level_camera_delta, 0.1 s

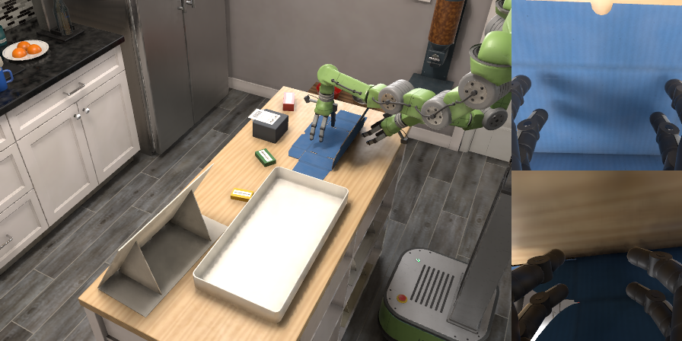R 460 1199 1663, -54 72 44, -65 -1 -76, 55, tips 18 -36 147, 18 35 147, -18 36 147, -18 -36 147. L 267 1200 1701, 0 100 0, 49 0 87, 121, tips 18 69 148, 18 -68 149, -18 -57 152, -18 63 151. Base. Camera 2133, 0 64 77, 100 1 0

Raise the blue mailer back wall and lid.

R501500499500500500501i500500500m500500500r500500500 L502492498500500500505t500504498i500494497m500484495r500511496 B500500500
